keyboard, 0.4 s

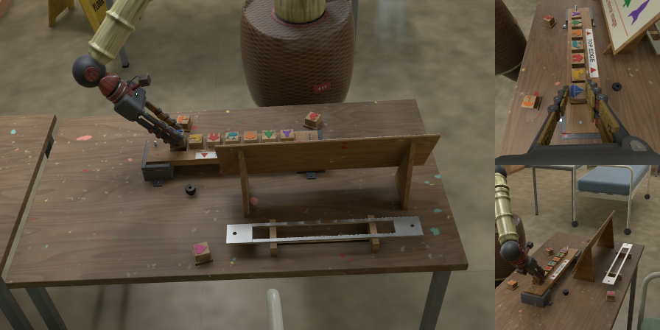R -274 1049 1221, 64 76 0, 0 0 -100, 35. Base. Camera 1160, -5 70 72, 100 7 0

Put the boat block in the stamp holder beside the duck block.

> a1 f6 s3 x11
